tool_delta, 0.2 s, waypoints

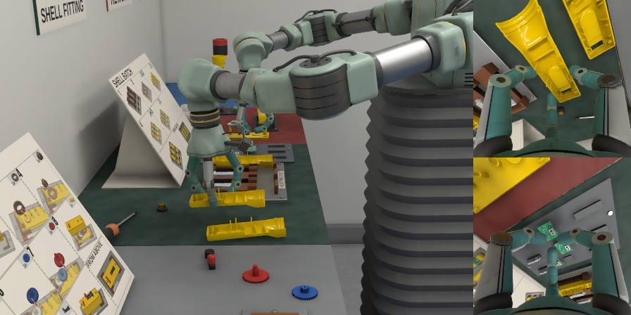R 26 471 1676, 0 100 0, 46 0 -89, 20, tips 0 -18 133, 16 9 133, -15 9 133. L -57 464 1190, 9 100 0, -8 0 -100, 56, tips 0 38 146, 30 -18 146, -30 -18 146. Base. Camera 519, -1 31 95, 100 3 0

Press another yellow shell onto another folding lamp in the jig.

R500499500500500500499t500500499i500500500m500500500 L510395485500501500485t500493498i498504499m502504499 B500500500
